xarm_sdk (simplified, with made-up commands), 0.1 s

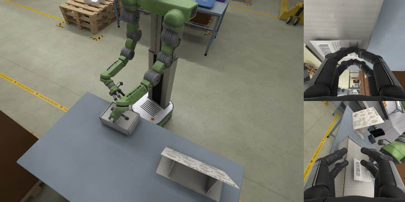R 491 104 934, 13 93 -34, 65 17 74, 32, tips 19 -24 146, 18 24 146, -18 24 147, -18 -24 146. L 627 138 908, 12 -42 -90, 97 26 1, 0, tips 18 4 146, 18 -6 146, -18 -7 146, -18 3 146. Base. Camera 918 740 1959, -46 -38 -80, -66 75 2
right.set_servo_cartesian([490.9, 104.3, 933.7, 114.4, -35.6, 157.0])
right.set_gripper_position(213)
right.move_thumb(18.5, -24.0, 146.5)
right.move_index(18.4, 23.6, 146.2)
right.move_middle(-18.4, 23.7, 146.6)
right.move_ring(-18.4, -24.1, 146.3)
left.set_servo_cartesian([626.7, 138.4, 908.0, 179.2, 25.7, 104.7])
left.set_gripper_position(0)
left.move_thumb(18.4, 3.7, 145.8)
left.move_index(18.4, -6.4, 146.1)
left.move_middle(-18.4, -7.4, 145.7)
left.move_ring(-18.4, 3.1, 145.9)
base.move(0.0, 0.0, 0.0)

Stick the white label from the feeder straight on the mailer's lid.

right.set_servo_cartesian([483.0, 95.8, 933.4, 118.3, -39.5, 154.6])
right.set_gripper_position(210)
right.move_thumb(18.5, -23.7, 146.2)
right.move_index(18.4, 23.7, 146.1)
right.move_middle(-18.4, 24.5, 146.9)
right.move_ring(-18.4, -24.2, 146.3)
left.set_servo_cartesian([623.1, 138.2, 895.4, 180.2, 26.0, 105.0])
left.move_thumb(18.4, -7.1, 140.5)
left.move_index(18.4, 12.1, 137.6)
left.move_middle(-18.4, 8.4, 138.2)
left.move_ring(-18.4, -12.4, 137.3)
base.move(0.1, 0.2, 0.0)
